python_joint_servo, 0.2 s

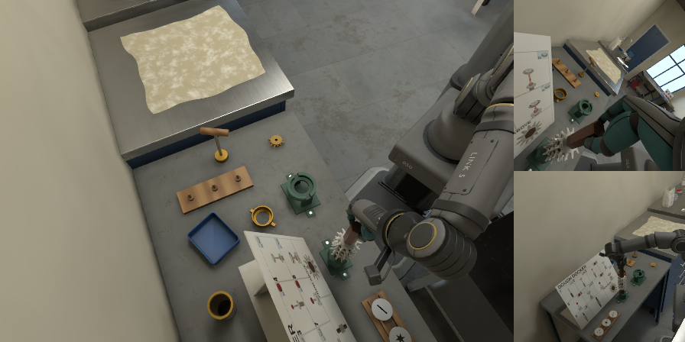R joints -8 27 2 79 -32 94 125, 485 -22 264, 1 1 -100, -35 -94 -1, 11, tips 12 22 105, 13 53 105, 6 38 52. Torso joints 568. Camera 741 7 888, -29 -37 -88, -72 70 -5
arm.servo_j([-0.143, 0.471, 0.042, 1.380, -0.554, 1.642, 2.176])
arm.gripper.move(0.011)
arm.move_thumb(0.012, 0.022, 0.105)
arm.move_index(0.013, 0.053, 0.105)
arm.move_middle(0.006, 0.038, 0.052)
torso.move(0.568)

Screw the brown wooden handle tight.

arm.servo_j([-0.127, 0.674, -0.028, 1.071, -0.353, 1.930, 2.504])
arm.gripper.move(0.000)
arm.move_thumb(0.015, 0.040, 0.100)
arm.move_index(0.016, 0.035, 0.100)
